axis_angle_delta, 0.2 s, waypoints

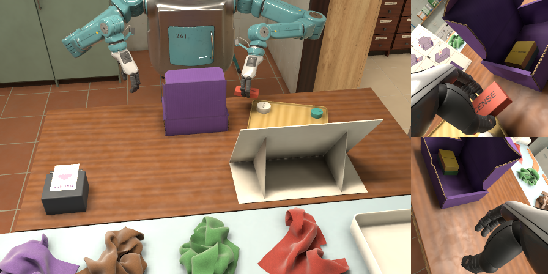R 470 -243 986, -22 -14 -97, 80 54 -26, 50, tips 15 14 124, 22 79 125, 4 79 125. L 480 202 941, 1 0 -100, -95 32 -1, 37, tips 15 -20 124, 21 -71 125, 4 -71 125. Base. Camera 1879 -30 1866, -77 4 -63, 5 100 0

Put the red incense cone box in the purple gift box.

right position: 0.0 0.0 0.0; gripper: 5.0; thumb: 0.0 0.0 0.0; index: 0.0 0.0 0.0; middle: 0.0 0.0 0.0
left position: -2.4 -3.2 0.9; rotation: 0.00 0.00 1.00 9.5; gripper: 2.2; thumb: 0.0 -1.6 -0.3; index: 0.0 1.0 -0.2; middle: 0.0 0.6 -0.1
base: 0.0 0.0 0.0
